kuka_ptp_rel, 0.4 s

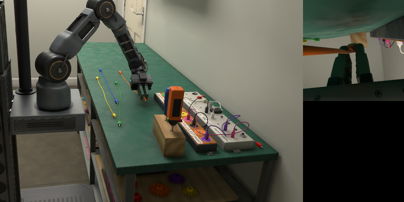R joints -22 37 111 -55 75 -31, 452 -1 49, -1 -86 -51, 100 0 -1, 11. Torso joints 418. Base. Camera 41 -1372 576, 29 89 -36, 96 -28 8

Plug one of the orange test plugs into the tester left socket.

PTP_REL {A1 10.89, A2 -12.87, A3 6.75, A4 6.10, A5 2.88, A6 -3.45}
GRIP(0.0)
